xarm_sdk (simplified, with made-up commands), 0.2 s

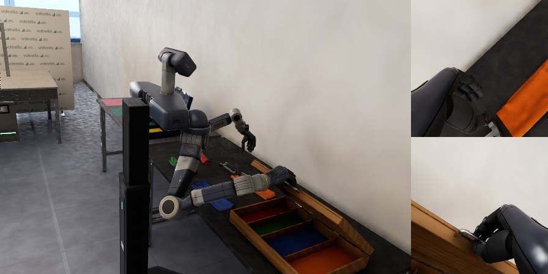R 394 -462 1176, 78 5 -62, 62 3 78, 2, tips 15 39 124, 21 56 126, 4 56 125, -12 56 122, -27 58 109. L 612 148 1044, -9 -1 -100, -99 8 9, 28, tips 15 -25 124, 21 -69 125, 4 -68 125, -12 -69 122, -28 -71 109. Base. Camera -475 -1376 1799, 43 83 -35, 90 -43 8
right.set_servo_cartesian([394.0, -461.8, 1176.1, 128.6, -0.3, 93.6])
right.set_gripper_position(21)
right.move_thumb(15.2, 38.6, 123.9)
right.move_index(20.9, 55.9, 125.6)
right.move_middle(3.9, 56.0, 125.2)
right.move_ring(-12.4, 56.4, 122.0)
right.move_little(-27.3, 58.2, 109.4)
left.set_servo_cartesian([611.7, 148.2, 1043.6, 175.0, -1.0, -94.3])
left.set_gripper_position(250)
left.move_thumb(15.0, -25.3, 124.1)
left.move_index(21.0, -68.5, 125.1)
left.move_middle(4.1, -68.4, 125.1)
left.move_ring(-12.4, -68.7, 121.7)
left.move_little(-27.9, -71.0, 109.2)
base.move(0.0, 0.0, 0.0)

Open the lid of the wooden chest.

right.set_servo_cartesian([417.2, -460.8, 1198.7, 128.3, -0.1, 93.3])
right.set_gripper_position(0)
right.move_thumb(15.9, 42.7, 122.5)
right.move_index(21.2, 55.9, 124.7)
right.move_middle(3.9, 55.2, 124.5)
right.move_ring(-12.5, 56.3, 122.0)
right.move_little(-28.0, 58.1, 109.3)
left.set_servo_cartesian([611.7, 148.5, 1043.5, 175.0, -1.1, -94.3])
left.move_thumb(14.9, -25.4, 124.1)
left.move_index(21.0, -68.3, 125.0)
left.move_middle(4.1, -68.7, 125.1)
left.move_ring(-12.9, -68.4, 122.0)
left.move_little(-27.8, -71.2, 109.2)
base.move(-0.1, 0.0, 0.0)
